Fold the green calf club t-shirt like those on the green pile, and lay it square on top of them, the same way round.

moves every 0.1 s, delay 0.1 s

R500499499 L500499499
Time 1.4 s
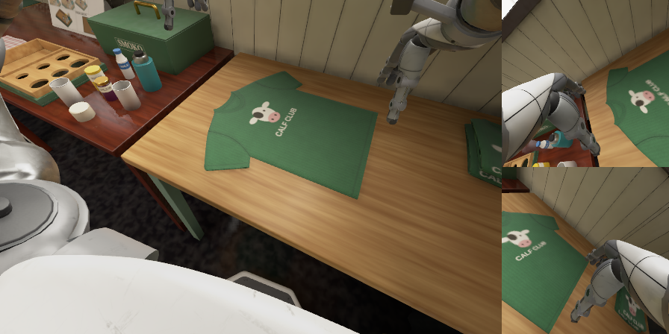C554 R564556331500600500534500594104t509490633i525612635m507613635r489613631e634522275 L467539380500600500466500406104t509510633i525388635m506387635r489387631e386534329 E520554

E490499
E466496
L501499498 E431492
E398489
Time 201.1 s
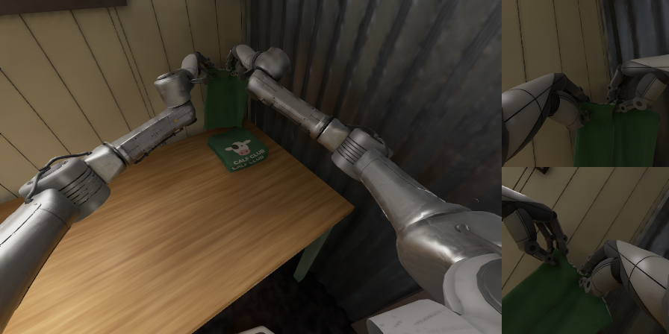C545 R484571446460574554464433565001t518546632i524563636m506564635r489557631e568581340 L465571440541558570524567430003t518454632i526435636m507435636r489442631e414577309 E486545

Rt502522489 Lt502477489
Rt502523489 Lt502477489
Rt502523489 Lt502477489
Rt502523489 Lt502477489
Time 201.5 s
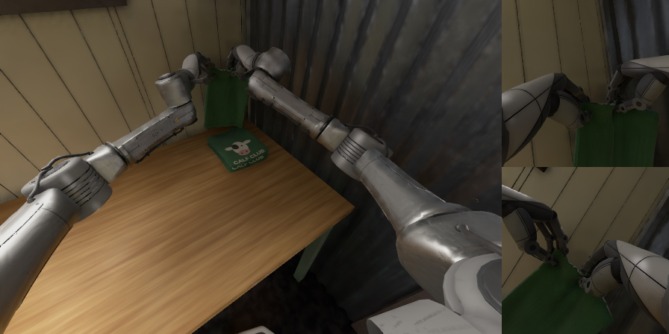C545 R484572447460574554464433565001t518546632i524563636m507564636r489557631e567581340 L466571440541558570524567430003t518454632i526435636m507435636r489442631e414577309 E486545

Rt502523489r500499500 Lt502477489
Rt502523489 Lt502477489
Rt502523489 Lt502477489
Rt502523489 Lt502477489
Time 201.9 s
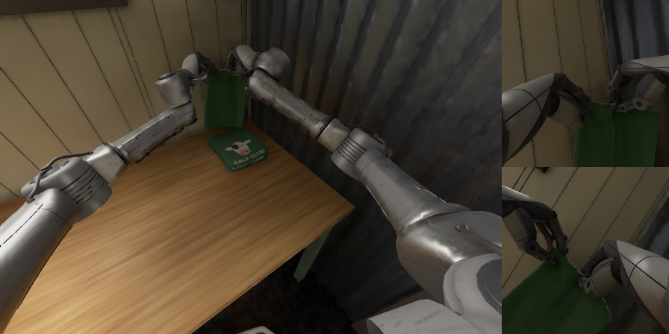C545 R484571447460574554464433565001t518546632i524563636m507564636r489557632e567581340 L466571440541558570524567430003t518454632i526435636m507435636r489442631e414577309 E486545

Rt502523489 Lt502477489
Rt502523489 Lt502477489
Rt502523489 Lt502477489
Rt502523489 Lt502477489
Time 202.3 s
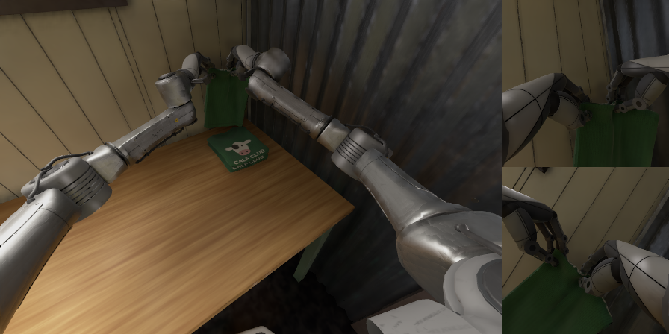C545 R484571447460574554464433565001t518546632i524563636m507564636r489557632e567581340 L466571440541558570524567430003t518454632i526435636m507435636r489442631e414577309 E486545

Rt502523489 Lt502477489
Rt502523489 Lt502477489
Rt502523489 Lt502477489
Rt502523489 Lt502477489
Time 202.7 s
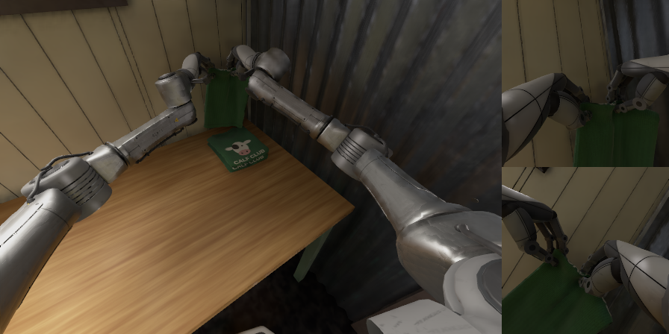C545 R484571447460574554464433565001t518546632i524563636m507564636r489557632e567581340 L466571440541558570524567430003t518454632i526435636m507435636r489442631e414577309 E486545

Rt502523489 Lt502477489
Rt502523489 Lt502477489
Rt502523489 Lt502477489
Rt502523489 Lt502477489
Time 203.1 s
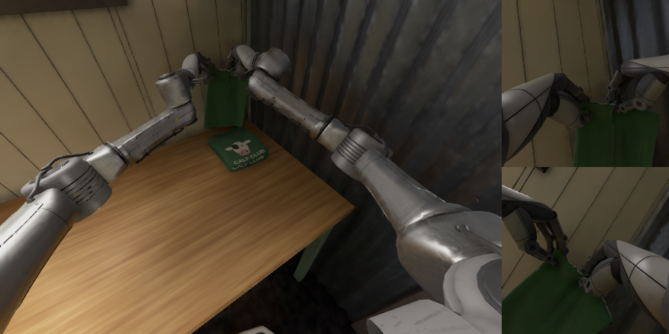C545 R484571447460574554464433565001t518546632i524563636m507564636r489557632e567581340 L466571440541558570524567430003t518454632i526435636m507435636r489442631e414577309 E486545

Rt502523489 Lt502477489
Rt502523489 Lt502477489
Rt502523489 Lt502477489
Rt502523489 Lt502477489
Rt502523489 Lt502477489
R499498499t502523489 L499498499t502477489
R498498501t502523489 L498499501t502477489
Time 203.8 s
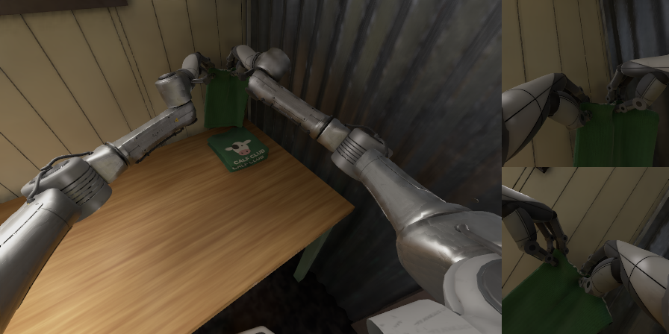C545 R484571447460574554464433565001t518546632i524563636m507564636r489557632e567581340 L466571440541558570524567430003t518454632i526435636m507435636r489442631e414577309 E486545

R496499503t502523489 L497499503500499500500t502477489
R495499505501499500500t502523489 L496499504501498500500t502477489
R495500506t502523489 L495499505501498500500t502477489
R495499507501499499500t502523489 L495501506501498500500t502477489
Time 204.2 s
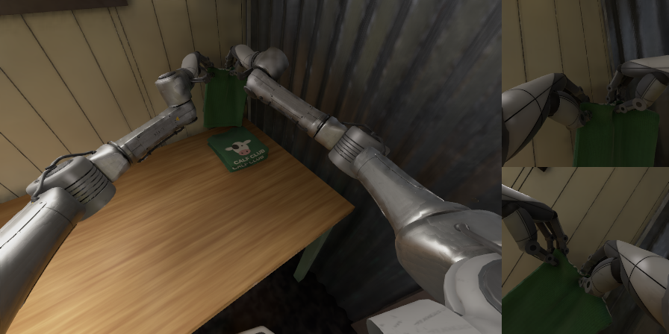C545 R482571449460574554463433564001t518546632i524563636m507564636r489557632e566580341 L464571442540558571525567430003t518454632i526435636m507435636r489442631e416577310 E486545

R493500508t502523489 L494501507501498500500t502477489
R493501509502499499500t502523489 L494501507501497500500t502477489
R493502508t502523489 L493502507501497500500t502477489
R494502508502499500500t502523489 L494503506t502477489
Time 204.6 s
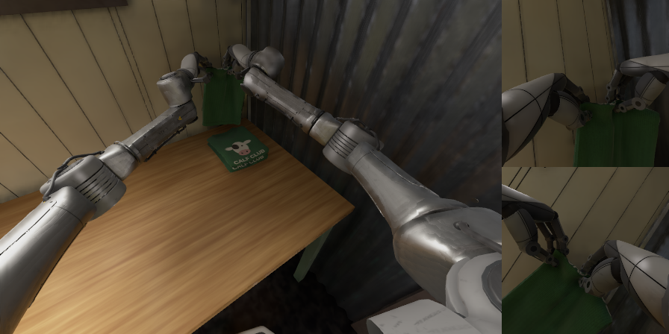C545 R480572454460573555461432563001t518546632i524563636m507564636r489557632e561577342 L462572447538557573528568432003t518454632i526435636m507435636r489442631e422577311 E486545

R494504507t502523489 L495504505502498499500t502477489
R494505506502499500500t502523489 L495505505t502477489
R495506505t502523489 L495507504501498500500t502477489
R497507504t502523489 L496507502501499500500t502477489
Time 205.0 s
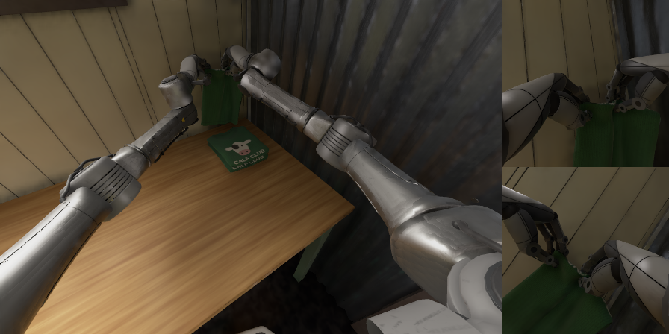C545 R477574457459573555461431561001t518546632i524563636m507564636r489557632e557576343 L460575450537556574530568433003t518454632i526435636m507435636r489442631e428579311 E486545

R497507502501499500500t502523489 L497506500502499500500t502477489
R498506501t502523489 L497506498t502477489
R499503500t502523489 L498504497t502477489
R499502499t502523489 L498501496t502477489
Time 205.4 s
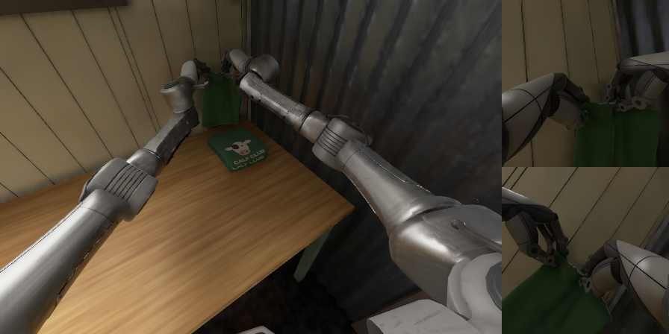C545 R476578459458572556460431560001t518546632i524563636m507564636r489557632e555575343 L459579452536555575530569435003t518454632i526435636m507435636r489442631e437580312 E486545

Rt502523489 Lt502477489
R499499498t502523489 Lt502477489
Rt502523489 Lt502477489
Rt502523489 Lt502477489
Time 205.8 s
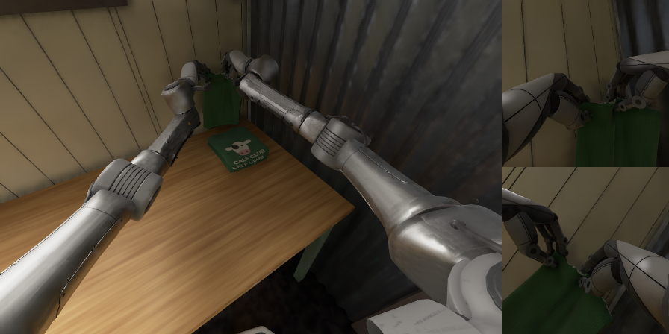C545 R476578459459572556460431560001t518546632i524563636m507564636r489557632e554576343 L459580452536555575530570435003t518454632i526435636m507435636r489442631e440580312 E486545

Rt502523489 Lt502477489
Rt502523489 Lt502477489
Rt502523489 Lt502477489
Rt502523489 Lt502477489
R499498496t502523489 Lt502477489
Rt502523489 Lt502477489
Rt502523489 Lt502477489
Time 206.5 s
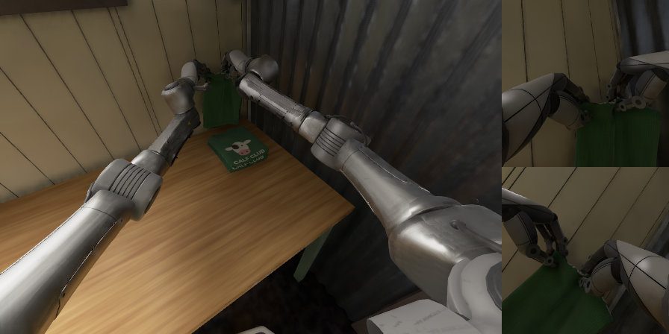C545 R476578459459572556460431560001t518546632i524563636m507564636r489557632e554576343 L459579452536555575530570435003t518454632i526435636m507435636r489442631e440580312 E486545

R500499498t502523489 Lt502477489
Rt502523489 Lt502477489
Rt502523489 Lt502477489
Rt502523489 Lt502477489
Rt502523489 Lt502477489
Rt502523489 Lt502477489
Rt502523489 Lt502477489
R499499497t502523489 Lt502477489
R499500496t502523489 L498498493t502477489
R499500494t502523489 L498499491500501499500t502477489
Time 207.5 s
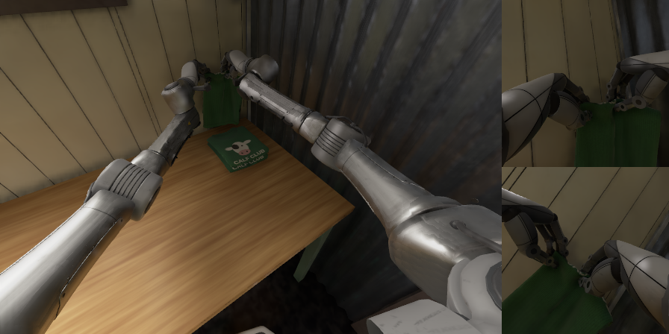C545 R476578459459572556460431560001t518546632i524563636m507564636r489557632e554576342 L459579452536555575530570435003t518454632i526435636m507435636r489442631e440580312 E486545

R499501493500500499500t502523489 L497500489t502477489
R499503492t502523489 L498501488500501498500t502477489
R499504490500501498500t502523489 L498503486500501498500t502477489
R499505488t502523489 L499504485500502498500t502477489
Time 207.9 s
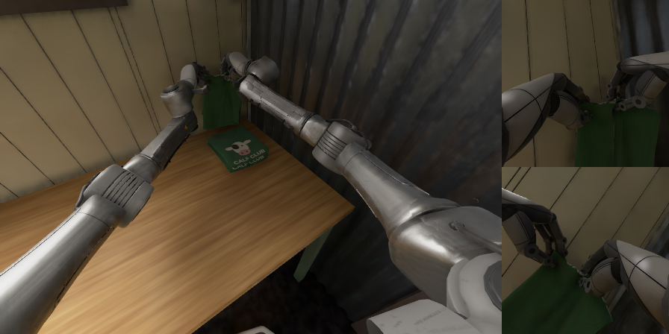C545 R476580457459572556459431560001t518546632i524563636m507564636r489557632e555578342 L459581449538554575531569434003t518454632i526435636m507435636r489442631e434583311 E486545

R499505486500501498500t502523489 L499505483499502498500t502477489
R500507486499501498500t502523489 L500506483499502498500t502477489e478507493
R502506486t502523489 L501507483499502498500t502477489e481506494
R503506486499501499500t502523489 L503507484498501499500t502477489e485505494
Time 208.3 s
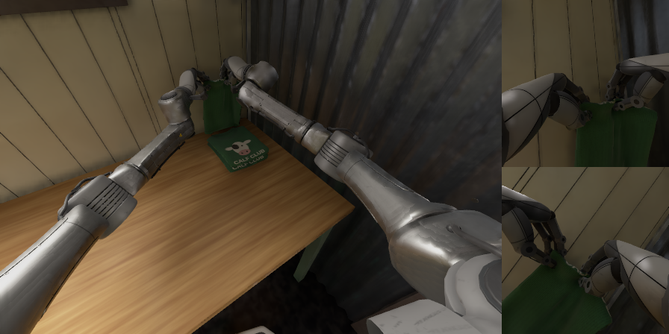C545 R476582452462574556459433561001t518546632i524563636m507564636r489557632e557583340 L459584444541554574531567433003t518454632i526435636m507435636r489442631e424588307 E486545

R504506485t502523489 L504506484498500499500t502477489
R504507484499500498500t502523489 L504506484497500499500t502477489
R504507484t502523489 L505506484497501499500t502477489
R504506485498500498500t502523489 L505506484497501499500t502477489
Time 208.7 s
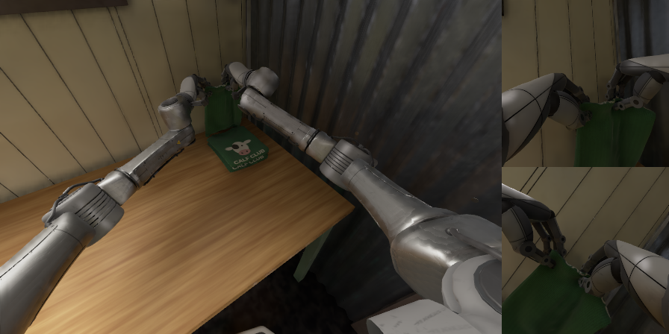C545 R478585446464575555458434562001t518546632i524563636m507564636r489557632e561588338 L461587438542556572532564431003t518454632i526435636m507435636r489442631e417591304 E486545

R505507485t502523489 L505507484497500499500t502477489
R506506485499500499500t502523489 L505507485497500498500t502477489
R506507485499500499500t502523489 L506507485497500498500t502477489
R506507485498500498500t502523489 L506507485497501499500t502477489
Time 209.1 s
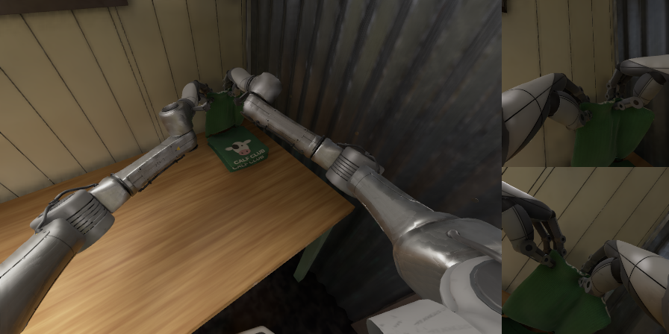C545 R481589440466577554457436564001t518546632i524563636m507564636r489557632e567593335 L464591431543558569534560428003t518454632i526435636m507435636r489442631e411593301 E486545

R506507486498501498500t502523489 L506507486497500499500t502477489
R506508486t502523489 L506508486497500499500t502477489e495501497
R506508486499501499500t502523489 L507508486497500499500t502477489
R506508486499501498500t502523489 L506507486497500500500t502477489
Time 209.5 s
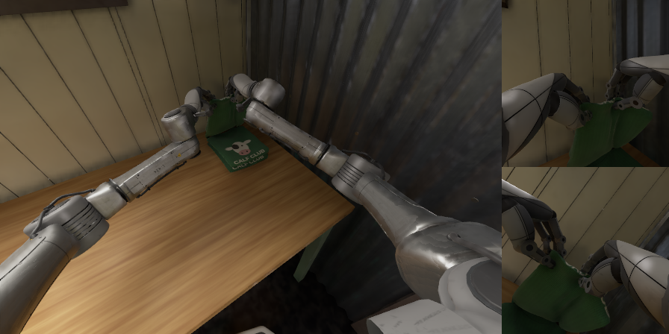C545 R483593435467578553456438565001t518546632i524563636m507564636r489557632e570596334 L466595427544560567535557426003t518454632i526435636m507435636r489442631e409595299 E486545

R505507488499501498500t502523489 L505507488497500500500t502477489
R504506489t502523489 L504506489497500500500t502477489
R503505491499501499500t502523489e505501499 L504505491t502477489
R503504493t502523489e504499500 L504503493498500500500t502477489
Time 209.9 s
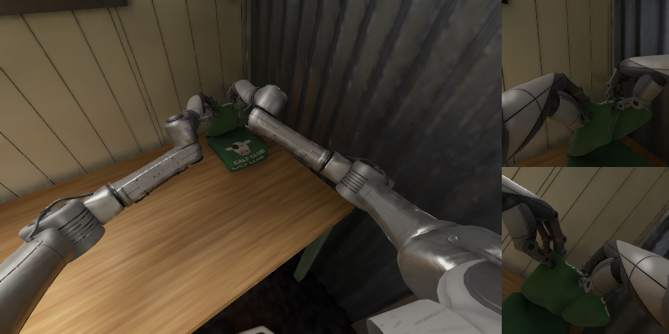C545 R485596431470580552456440567001t518546632i524563636m507564636r489557632e573599331 L468598422544562564535554424003t518454632i526435636m507435636r489442631e407596298 E486545

R503502494499500499500t502523489e502500500 L502502495t502477489
R502502495t502523489e500501499 L501500496t502477489
Rt502523489 L501500496t502477489
Rt502523489 L500499498500500499500t502477489
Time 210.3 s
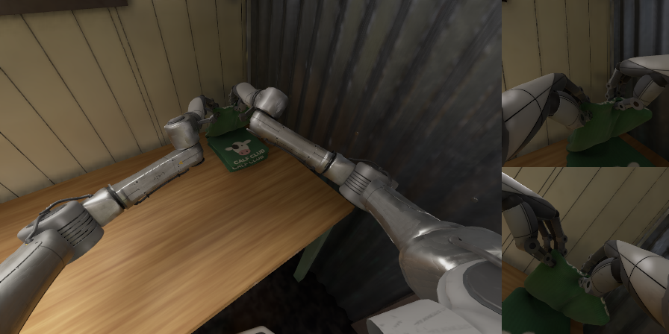C545 R486597429471581551456441567001t518546632i524563636m507564636r489557632e575600330 L469599421544563564535553423003t518454632i526436636m507435636r489442631e406597297 E486545

Rt502523489 Lt502477489
Rt502523489 Lt502477489
Rt502523489 L500498498t502477489
Rt502523489 Lt502477489
R500498500t502523489 Lt502477489
Rt502523489 Lt502477489
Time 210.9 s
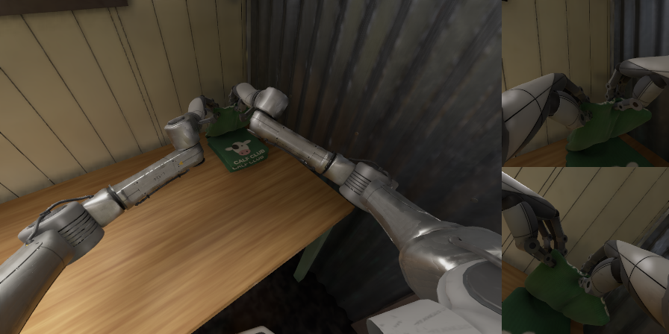C545 R486597429471581551456441567001t518546632i524563636m507564636r489557632e575600330 L469599420545563563536552423003t518454632i526436636m507435636r489442631e406597297 E486545

Rt502523489 Lt502477489
Rt502523489 Lt502477489
Rt502523489 Lt502477489
Rt502523489 Lt502477489
R501499498t502523489 L500499498t502477489
R502500496t502523489 L501500496t502477489
R503500493t502523489 L503501493499500500500t502477489
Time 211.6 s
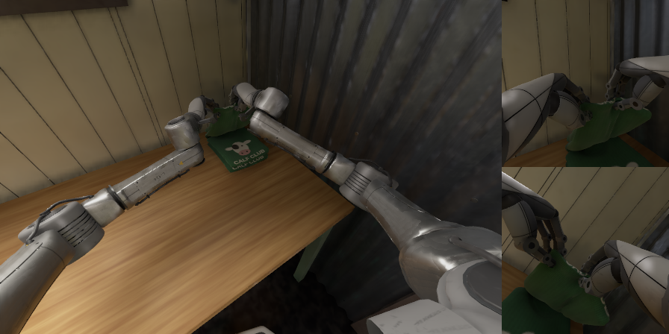C545 R487597429471581551456441567001t518546632i524563636m507564636r489557632e575599330 L469599420545563564536552423003t518454632i526436636m507435636r489442631e407597297 E486545

R504501491499500499500t502523489 L504501491498499500500t502477489
R505502489t502523489 L505502490t502477489
R505504487499499499500t502523489 L506504488498499499500t502477489
R506506486498499499500t502523489 L507506487497499499500t502477489
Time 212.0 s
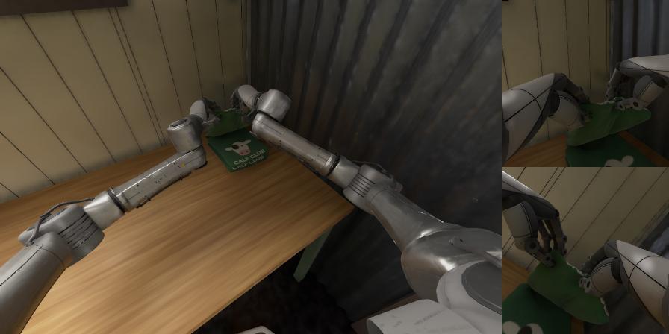C545 R488599426471581551455442568001t518546632i524563636m507564636r489557632e577600329 L471601417544564563537551422003t518454632i526436636m507435636r489442631e406598296 E486545

R507506484498499499500t502523489 L508506485497499499500t502477489e499502498
R509508483498499499500t502523489 L509507485497499500500t502477489
R508509484498499499500t502523489i497481492 L508509485497499500500t502477489
R507510485498499498500t502523489 L508510486497500499500t502477489
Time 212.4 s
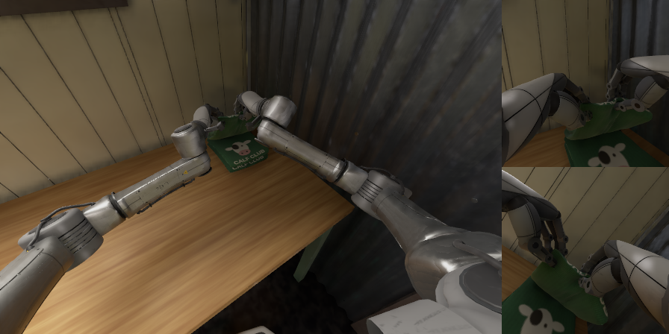C545 R492602420472583548453444569001t518546632i524563636m507564636r489557632e582603326 L475604412544566561538547421003t518454632i526436636m507435636r489442631e406600295 E486545

R507512486497498498500t502523489 L507511487497499499500t502477489
R507513487497498498500t502523489 L507511488497499500500t502477489
R507514487t502523489i499480492 L507513488496499500500t502477489
R506515488498499498500t502523489 L506514488497499500500t502477489
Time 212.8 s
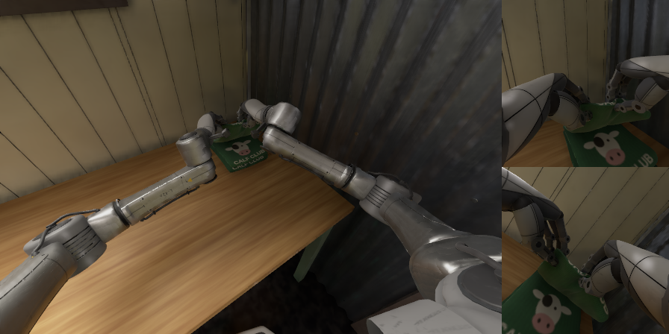C545 R495608414473585544451448570001t518546632i524563636m507563635r489557632e588605322 L478610406543569558540543419003t518454632i526436636m507435636r489442631e407604293 E486545

R505516488497498498500t502523489 L505515489497499500500t502477489
R505516489t502524489 L505515490497499500500t502477489e503506497
R505516490498499499500t502524489 L505515490497499500500t502477489e503505498
R505517490498499498500t502524489r500499500 L505515490497499500500t502477489e504506497
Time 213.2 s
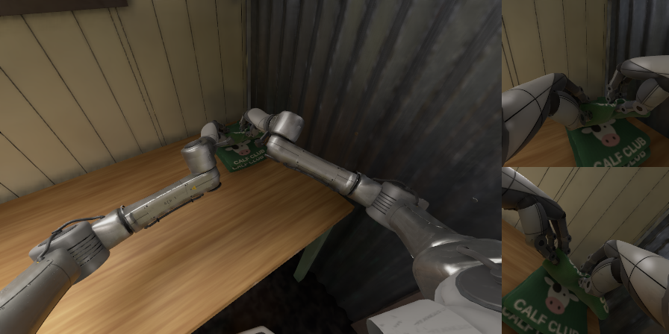C545 R497615410473587542449451570000t518546632i526561636m507563636r489557632e591606320 L480616403543571556541540418003t518454632i526436636m507435636r489442631e408606291 E486545

R505516491498499498500t502524488 L504514491498499500500t502477489e505507497
R505517491t502524488m499490495 L504515492498499500500t502477489e506507497
R504518491499500498500t502524488 L504515492498499500500t502477489e506507497
R503517492499499498500t502524488 L504515492498499500500t502477489
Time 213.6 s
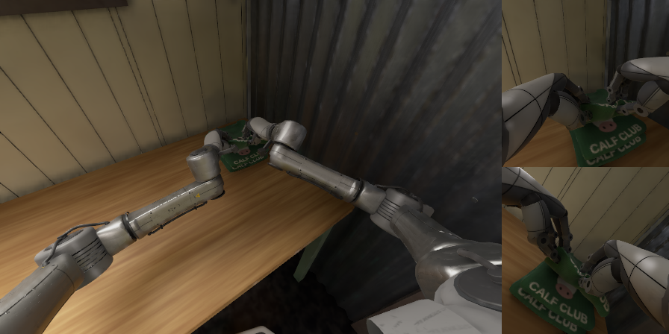C545 R500622407475588539447453571000t518546632i526561636m506563636r489557632e593609317 L482622400542573554542537417003t518454632i526436636m507435636r489442631e409609290 E486545

R503515493499499498500t502524489 L503513493498499500500t502477489
R502513494499500499500t502524489 L502511495498499500500t502477489
R501511495t502524489 L501509496t502477489
R501509496500500499500t502524488 L500507496499499500500t502477489
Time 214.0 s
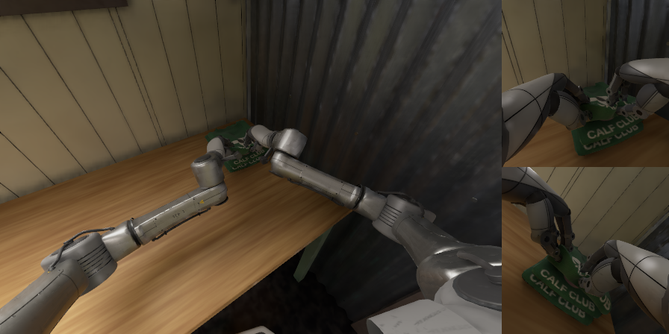C545 R501629405477589538446456571000t518546632i526561636m506563636r489557632e594611314 L483628398541575553544535417003t518454632i526436636m507435636r489442631e411612288 E486545

R501506497t502524488 L500505497t502477489
R500503498t502524488 L500503498t502476489
Rt502524488 Lt502476489
Rt502524488 Lt502476489
